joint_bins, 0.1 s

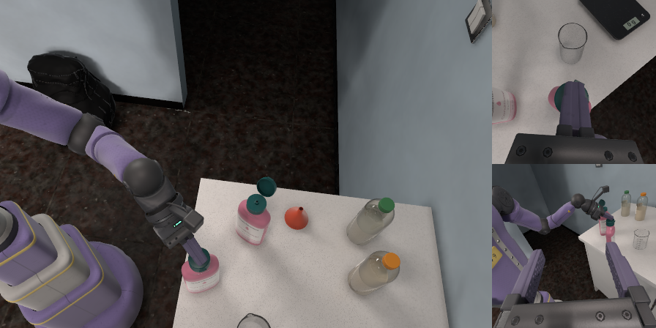R joints 54 42 -19 85 -43 89 -49, 349 -123 442, -15 99 -7, 98 15 -10, 68. L joints 9 31 15 106 -147 68 -2, 419 328 219, 78 5 -62, 4 -100 -3, 0. Torso joints 562. Camera 591 240 898, -35 35 -87, 63 78 7

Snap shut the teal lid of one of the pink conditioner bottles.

127 129 129 129 129 128 128 255 131 132 129 135 130 138 132 1 128
